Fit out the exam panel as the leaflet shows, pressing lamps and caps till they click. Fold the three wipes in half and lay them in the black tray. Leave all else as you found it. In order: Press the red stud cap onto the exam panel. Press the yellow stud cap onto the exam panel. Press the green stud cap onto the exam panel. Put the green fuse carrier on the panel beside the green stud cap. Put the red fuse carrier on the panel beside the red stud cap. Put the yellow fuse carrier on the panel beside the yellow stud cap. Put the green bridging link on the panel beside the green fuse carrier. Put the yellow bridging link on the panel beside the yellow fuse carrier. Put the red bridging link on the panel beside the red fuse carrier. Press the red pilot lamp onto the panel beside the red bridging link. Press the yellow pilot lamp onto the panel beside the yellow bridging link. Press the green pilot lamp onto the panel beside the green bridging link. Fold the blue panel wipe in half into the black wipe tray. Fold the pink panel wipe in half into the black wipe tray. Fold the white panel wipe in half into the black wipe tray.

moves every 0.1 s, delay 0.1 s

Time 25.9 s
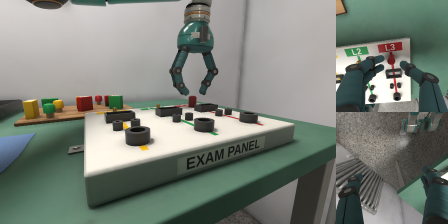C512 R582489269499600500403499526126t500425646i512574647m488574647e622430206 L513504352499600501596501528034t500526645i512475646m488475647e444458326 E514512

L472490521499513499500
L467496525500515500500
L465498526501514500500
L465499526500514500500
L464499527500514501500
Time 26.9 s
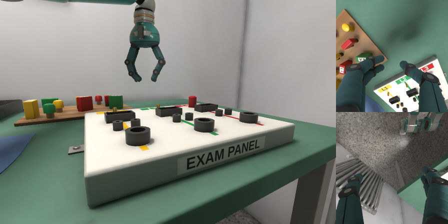C512 R582489269499600500403499526126t500425646i512574647m488574647e622430206 L477499379500600500598500478034t500526645i512475646m488475647e429457325 E514512

L465501527501514500500
L465501526501514501500
L466502526501514501500
L470504524500513500500
L474506520500511500500
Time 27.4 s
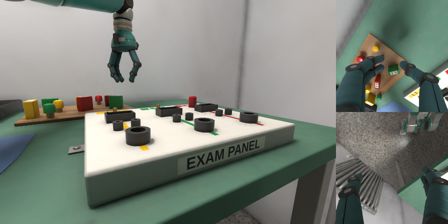C512 R582489269499600500403499526126t500425646i512574647m488574647e622430206 L459500394500600500589500454034t500526645i512475646m488475647e434457325 E514512

L482510514501507501500
L489513509501504501500
L494510505
L498505502
hold
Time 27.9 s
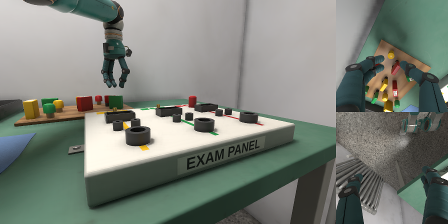C512 R582489269499600500403499526126t500425646i512574647m488574647e622430206 L451505399500600500584500445034t500526645i512475646m488475647e442458326 E514512

L499501500500500500500
hold
hold
L501502500
L501506500
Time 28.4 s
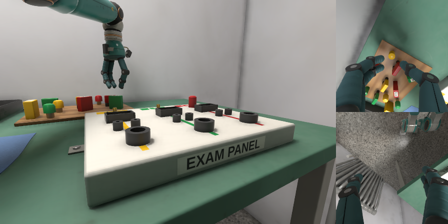C512 R582489269499600500403499526126t500425646i512574647m488574647e622430206 L451506399500600500584500445034t500526645i512475646m488475647e442459326 E514512

L500510500
L500513500
L500515500
L500516500
L500515499
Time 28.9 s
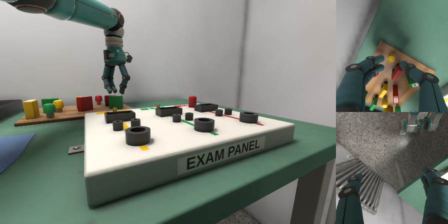C512 R582489269499600500403499526126t500425646i512574647m488574647e622430206 L451512399500600500584501445034t500526645i512475646m488475647e437463326 E514512

L500514499
L500511500500501499500
L501507500
hold
L500501500
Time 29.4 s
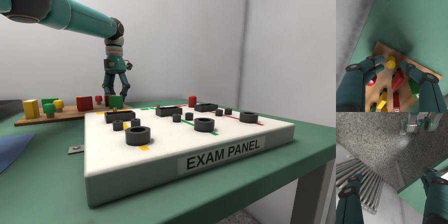C512 R582489269499600500403499526126t500425646i512574647m488574647e622430206 L452518399500600500583500445034t500526645i512475646m488475647e435466326 E514512

hold
hold
Lt500496500i500503500m500504500
Lt500495500i500504500m500505500
Lt500495500m500505500
Lt500495500i500504500m500505500
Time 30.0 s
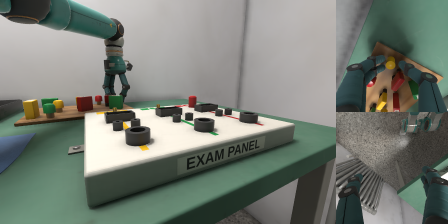C512 R582489269499600500403499526126t500425646i512574647m488574647e622430206 L451518399500600500583500445026t500522645i512478646m488479647e434466326 E514512

Lt500495500i500504500m500505500
Lt500495500i500504500m500505500
Lt500495500i500504500m500505500
Lt500495500i500504500m500505500
Lt500495500i500504500m500505500
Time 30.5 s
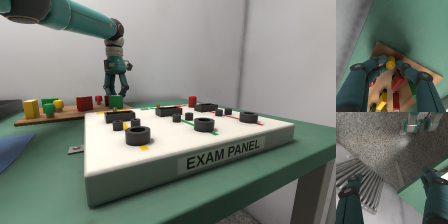C512 R582489269499600500403499526126t500425646i512574647m488574647e622430206 L451518399500600500583500445013t500515646i512483646m488485647e434466326 E514512

Lt500501500i500501501m500501500
Lt500487494i500509497m500511496
Lt500474485i500520491m500521490
Lt500465477i500527486m500528485
Lt500467479i500527486m500527485
Li500528486m500527485
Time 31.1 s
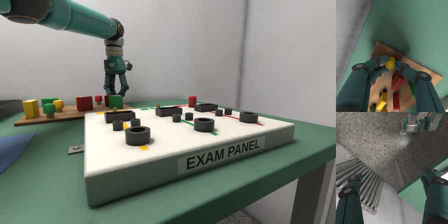C512 R582489269499600500403499526126t500425646i512574647m488574647e622430206 L451518399500600500583500445007t500511644i512485646m488488646e434466326 E514512

hold
Li500528485
hold
L500499500
L500496500
L500491500
L500485500
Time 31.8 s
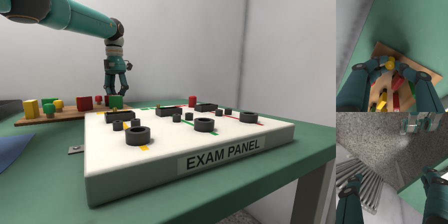C512 R582489269499600500403499526126t500425646i512574647m488574647e622430206 L451517399500600500583500445007t500511644i512485646m488488646e435465326 E514512

L500477500
L501471499
L503470493499499501500
L504472486499498501500
L506481478500497500500
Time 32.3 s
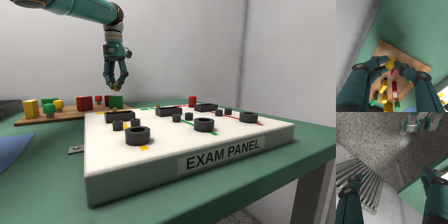C512 R582489269499600500403499526126t500425646i512574647m488574647e622430206 L452503397500600500584500445007t500511644i512485646m488488646e434457325 E514512

L508492472500495500500
L510497467500495500500
L512498464499495500500
L512499462499494500500t500469481m500527485
L512500461499494499500
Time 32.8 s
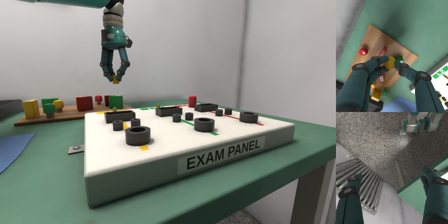C512 R582489269499600500403499526126t500425646i512574647m488574647e622430206 L457499380499600500588501453007t500511644i512485646m488488646e414457321 E514512

L512499461500495499500
L512499462499495500500
L513500462499494500500e486496492
L512501462499494500500e487494492
L512501462499495500500
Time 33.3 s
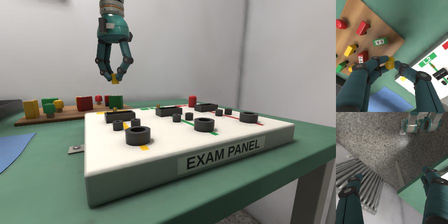C512 R582489269499600500403499526126t500425646i512574647m488574647e622430206 L464499359499600500593501463007t500511644i512485646m488488646e404456316 E514512

L512501462499495499500
L512502462500494499500
L512501463500494500500
L511503465499495500500
L510508469499496500500t500470481i500529484
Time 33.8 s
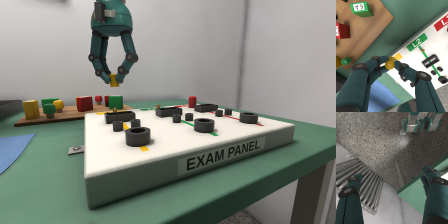C512 R582489269499600500403499526126t500425646i512574647m488574647e622430206 L470500338499600500596501473007t500511644i512485646m488488646e401455314 E514512

L507512477499496500500
L505514486
L502512494
L501507498
L500503500
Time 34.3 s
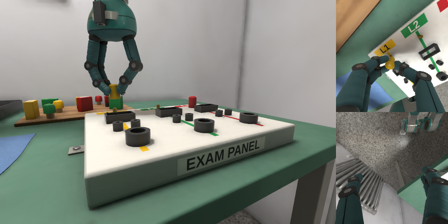C512 R582489269499600500403499526126t500425646i512574647m488574647e622430206 L473506329499600500597500477007t500511644i512485646m488489646e400457314 E514512

L500501500
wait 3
L500500500
L500501500
L500502500501500501500
L500503499501500502500
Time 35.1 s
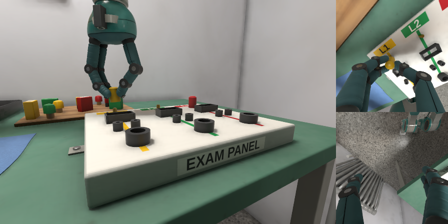C512 R582489269499600500403499526126t500425646i512574647m488574647e622430206 L473507329499600500597501477007t500511644i512485646m488489646e400457314 E514512

L501503499501500503500
L500504499501500503500
L500504499501500503500
L500504499
L501504500500500501500
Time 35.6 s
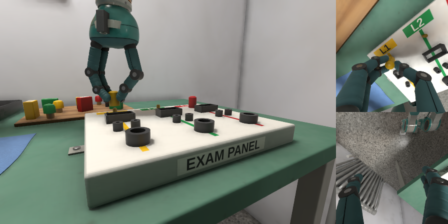C512 R582489269499600500403499526126t500425646i512574647m488574647e622430206 L473509329494600502597506477007t500511644i512485646m488489646e403458316 E514512

L500505500t500470482
L500505500
L500504500
L500504500
L500505500
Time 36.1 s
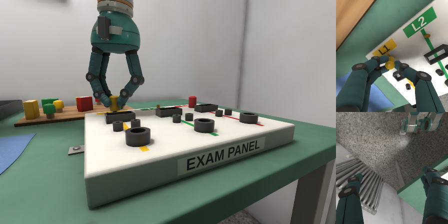C512 R582489269499600500403499526126t500425646i512574647m488574647e622430206 L473511329494600502597506477007t500511644i512485646m488489646e403459316 E514512

L500505500
L500504500
L500504500
L500504500
L500504500
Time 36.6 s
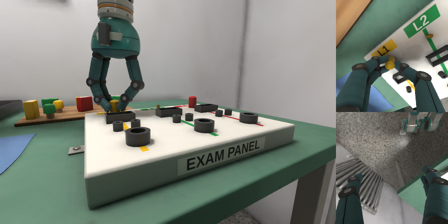C512 R582489269499600500403499526126t500425646i512574647m488574647e622430206 L473513329494600502597507477007t500511644i512486646m488489646e403460316 E514512

hold
L500500500i500529483
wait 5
L500502500
L500505500
L500507500
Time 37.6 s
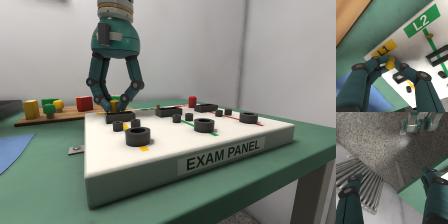C512 R582489269499600500403499526126t500425646i512574647m488574647e622430206 L473513328494600502597506477007t500511644i512486645m488489646e403460316 E514512

L500509500
L500509500
L500510500t500468479i500526488m500526486
hold
L500510501
